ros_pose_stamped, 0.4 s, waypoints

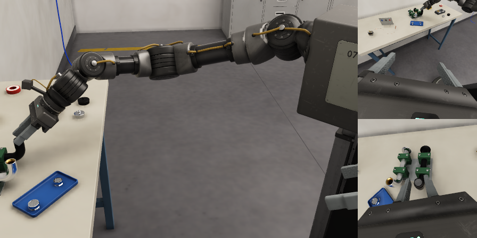R 631 -772 105, 68 -38 -63, -48 -88 0, 34. L 511 55 298, 18 -82 -54, -98 -9 -18, 110. Camera 1054 146 717, -67 -53 -52, -63 78 1
right_pose: {position: {x: 0.6306, y: -0.7721, z: 0.1046}, orientation: {x: 0.873, y: -0.224, z: 0.418, w: 0.110}}
right_gripper: {position: 0.0338}
left_pose: {position: {x: 0.5107, y: 0.0546, z: 0.2979}, orientation: {x: 0.620, y: -0.620, z: 0.403, w: 0.260}}
left_gripper: {position: 0.1100}

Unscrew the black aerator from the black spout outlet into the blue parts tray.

right_pose: {position: {x: 0.6334, y: -0.7702, z: 0.1042}, orientation: {x: 0.703, y: -0.561, z: 0.341, w: 0.272}}
left_pose: {position: {x: 0.5115, y: 0.0550, z: 0.2975}, orientation: {x: 0.620, y: -0.620, z: 0.404, w: 0.260}}
